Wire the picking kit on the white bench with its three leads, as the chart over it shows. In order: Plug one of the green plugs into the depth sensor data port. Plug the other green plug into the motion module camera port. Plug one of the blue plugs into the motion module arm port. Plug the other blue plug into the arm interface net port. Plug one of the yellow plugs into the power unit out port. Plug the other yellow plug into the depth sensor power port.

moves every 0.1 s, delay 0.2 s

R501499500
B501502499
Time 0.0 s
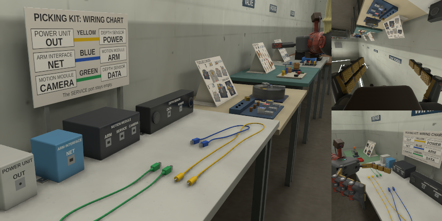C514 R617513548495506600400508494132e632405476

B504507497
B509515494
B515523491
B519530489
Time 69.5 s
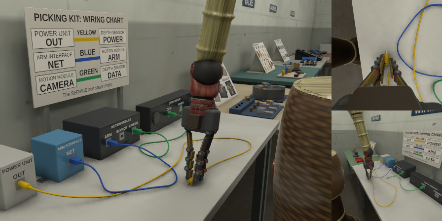C514 R520595445489598483415500553014e551428434

R501485500
R501487499
hold
R501499499
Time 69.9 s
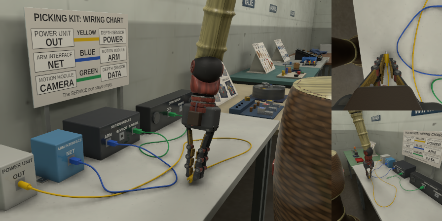C514 R520592446489598483415500553013e552425433

hold
hold
hold
R502492507501502500500
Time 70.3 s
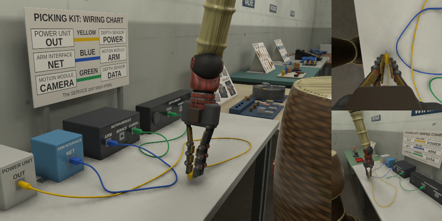C514 R520591446489598483415500553013e552424433

R503485517502505500500
R504479534504510500500
R506479547506515500500
R508481556507518499500
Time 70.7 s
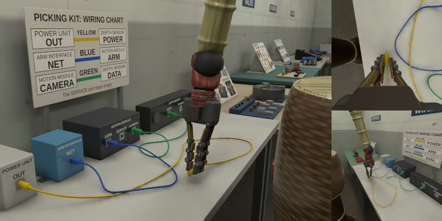C514 R520588449489598484417499555013e553422434

R509484560508518499500
R509487562508518499500
R509489562507518500500
R509491562506518500500
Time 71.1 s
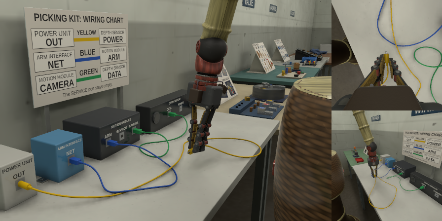C514 R523581470487599495431494572013e558416440

R509492562506517501500
R508493563506517501500
R508494562506517501500
R507495563506517501500
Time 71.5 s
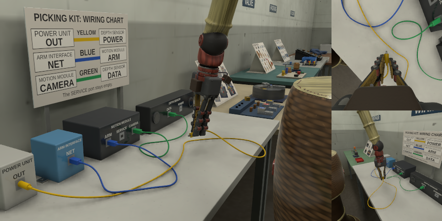C514 R526577498486599507453487587013e562417451

R507497563505517502500
R507497563505517502500
R507498562505517502500
R506499562504517502500
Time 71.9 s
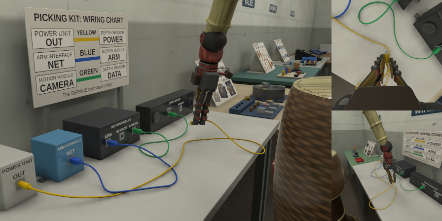C514 R529576521487598516472481594013e564420459

R505500562504517503500
R504501563504517503500
R504502562504518503500
R503503562503519503500
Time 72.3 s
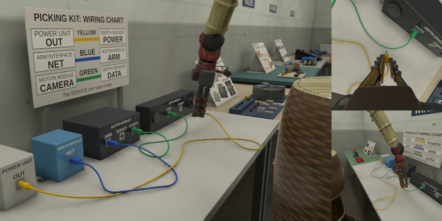C514 R531576546488597523496477597013e565428469

R501505561503519503500
R497508559503520503500
R495511553503521504500e493549525
R492511539502518503500e491543519
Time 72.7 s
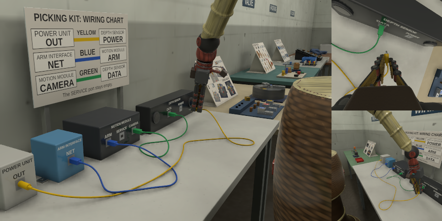C514 R532578572491596528521475594013e566441479

R491509523502514503500
R493505508
R497500501502503501500
hold
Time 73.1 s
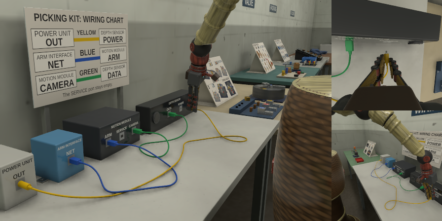C514 R530583589495595531545475586013e563456486

hold
hold
hold
hold
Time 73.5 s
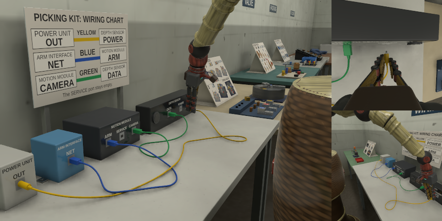C514 R529584590495594532547474584013e563457486

R499496497
hold
hold
hold
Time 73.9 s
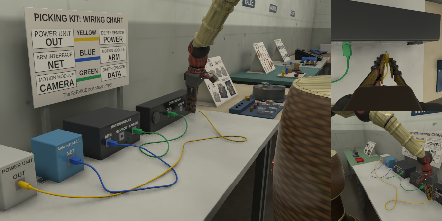C514 R529584590495594532547474584013e563457486

hold
hold
R495498502499500500500
R490498505
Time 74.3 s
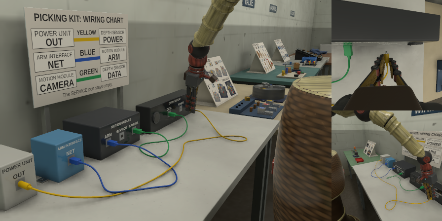C514 R529584590495594532547474584013e563457486

R489498507
R491499505
R492497503501500500500
R492497502
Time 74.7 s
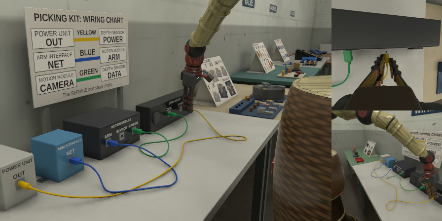C514 R525584593495595531547475585013e561462487

R491497503
R490497504
hold
hold
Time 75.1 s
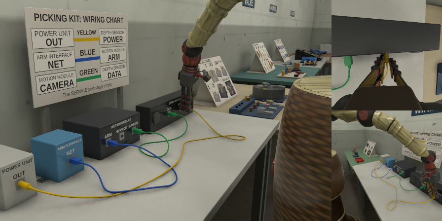C514 R523584593496595531547475584013e560464487

R499497500
R502497498
R503497497
hold
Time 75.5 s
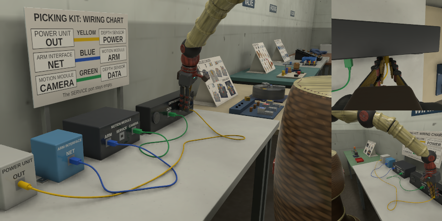C514 R522584594496595531547474584013e559465487

hold
R502497497500500500514
hold
hold
hold
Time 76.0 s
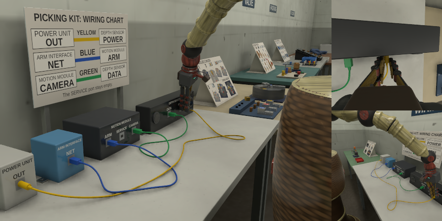C514 R522584594495595532547474584013e559463487

R501497498
hold
R500497498
R501490496
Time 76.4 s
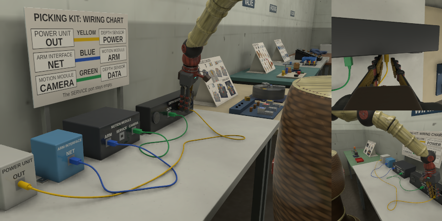C514 R523584593495595532547474584028e560463487

R503482493
R509474489
R515469485500500500508
R521463483
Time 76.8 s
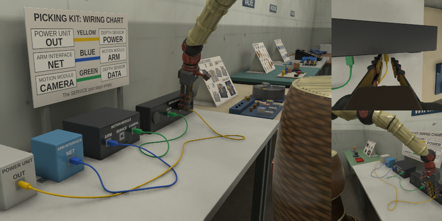C514 R523581593495595532547474584028e560460486

R524459481499500500515
R526458481
R525460482499500500522
R520469485
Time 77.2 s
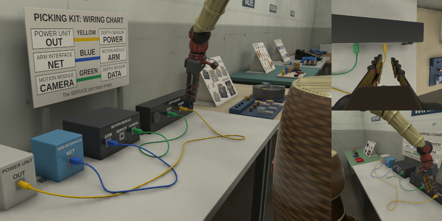C514 R532566586495594532547474584030e566438480

R513478490
R507489494
hold
hold
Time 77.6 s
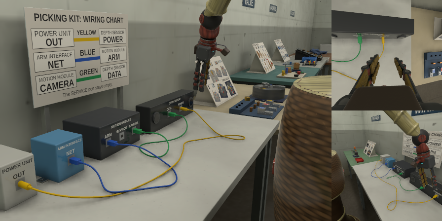C514 R539555581494595532547474584050e570428477

hold
hold
hold
hold
